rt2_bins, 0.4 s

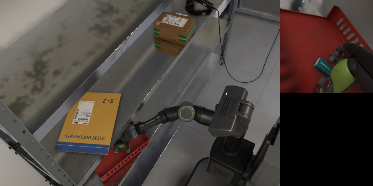R 613 161 4, -3 9 -100, 97 26 0, 27, tips 18 21 98, 19 79 98, 7 50 65, -12 46 59, -25 43 55. Camera 9 572 1363, 41 -47 -78, -83 -55 -11

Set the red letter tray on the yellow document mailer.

0 127 126 131 129 127 132 169 128 128 128 128 128 128 128 128 131 128 128 129 128 128 128
